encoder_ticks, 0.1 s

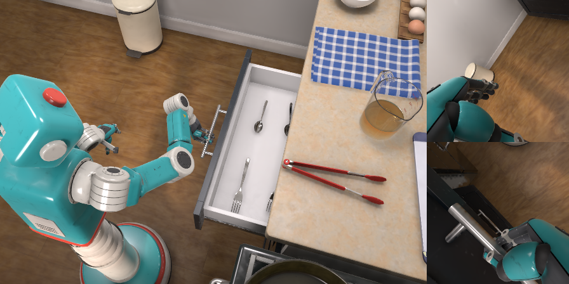R joints 50 28 -43 69 11 -113 -66, 357 -295 788, -17 -96 -22, -1 23 -97, 0, tips 11 27 80, 14 31 81, 3 28 78, -8 28 78, -19 34 73. L joints 14 -5 -50 133 -26 -115 34, 254 -15 827, -5 0 -100, -100 0 5, 63, tips 10 8 81, 14 -69 82, 3 -70 83, -8 -70 80, -19 -69 68. Torso joints 292. Camera -179 -458 1843, 45 13 -88, 28 -96 0
2616,2369,1555,2835,2179,760,1302,0,11,27,80,14,31,81,3,28,78,-8,28,78,-19,34,73,2208,1994,1480,3557,1756,734,2436,63,10,8,81,14,-69,82,3,-70,83,-8,-70,80,-19,-69,68,292

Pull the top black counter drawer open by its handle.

2650,2286,1538,2773,2177,718,1365,0,19,63,45,12,10,65,3,23,75,-7,26,77,-17,30,71,2208,1993,1480,3554,1756,736,2437,63,10,8,81,14,-69,82,3,-70,83,-8,-70,80,-19,-69,68,291
